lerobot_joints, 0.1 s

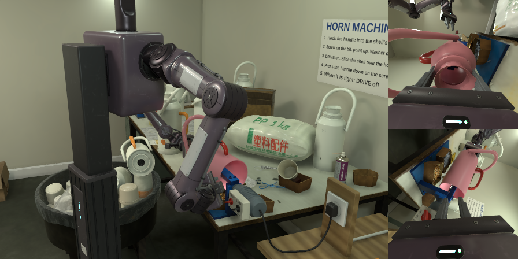R joints -45 79 -62 100 78 35 121, 185 -329 166, 82 53 -22, -7 47 88, 24. L joints 48 35 -108 70 15 62 139, 383 -6 133, -18 -98 1, 0 -1 -100, 83. Torso joints 792. Base. Camera -591 -1148 712, 61 74 -30, 77 -64 0
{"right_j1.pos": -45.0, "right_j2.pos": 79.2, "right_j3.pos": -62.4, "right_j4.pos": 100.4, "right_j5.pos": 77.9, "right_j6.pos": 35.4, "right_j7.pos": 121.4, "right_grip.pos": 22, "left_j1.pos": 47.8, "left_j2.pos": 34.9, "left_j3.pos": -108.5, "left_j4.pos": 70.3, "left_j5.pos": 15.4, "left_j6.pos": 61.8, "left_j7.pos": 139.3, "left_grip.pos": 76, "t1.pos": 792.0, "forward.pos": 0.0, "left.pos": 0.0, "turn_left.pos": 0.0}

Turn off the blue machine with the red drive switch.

{"right_j1.pos": -44.2, "right_j2.pos": 77.5, "right_j3.pos": -67.0, "right_j4.pos": 94.5, "right_j5.pos": 82.5, "right_j6.pos": 30.0, "right_j7.pos": 129.4, "right_grip.pos": 22, "left_j1.pos": 47.5, "left_j2.pos": 34.8, "left_j3.pos": -108.1, "left_j4.pos": 70.1, "left_j5.pos": 15.6, "left_j6.pos": 62.2, "left_j7.pos": 139.4, "left_grip.pos": 67, "t1.pos": 791.7, "forward.pos": -0.2, "left.pos": 0.1, "turn_left.pos": 0.0}
